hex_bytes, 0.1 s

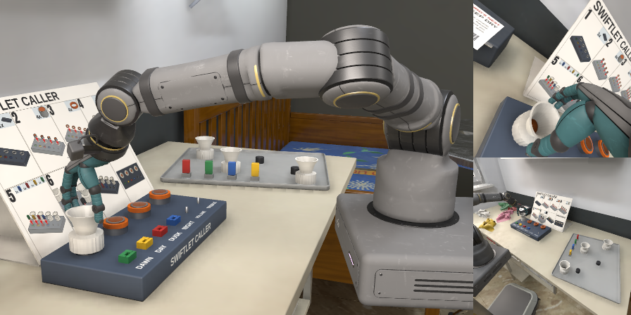R -239 286 781, 1 100 -1, -73 1 68, 67, tips 13 -1 105, 21 78 106, 6 80 105. Base. Camera 395, 0 24 97, 100 -1 0

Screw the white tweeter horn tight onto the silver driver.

7F47F280B80F7FA5852C880980C7FF800800800800800800800800800
